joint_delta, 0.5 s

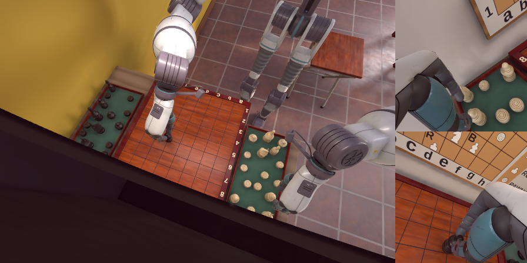R joints 41 31 -31 99 22 -78 34, 744 -211 114, 0 0 -100, 100 -4 0, 1, tips 21 41 153, 24 71 155, 9 54 84. L joints 55 46 -58 102 29 -72 59, 721 226 106, 0 0 -100, -99 -13 0, 14, tips 21 -34 153, 23 -82 155, 8 -54 93. Torso joints 553. Base. Camera 890 30 754, -31 -21 -93, -53 85 -1

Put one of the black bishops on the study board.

R517443465490451476531499t500505499i501495498m500500500 L500500500500500500500501t500500500i500500500m500500500 B500500500
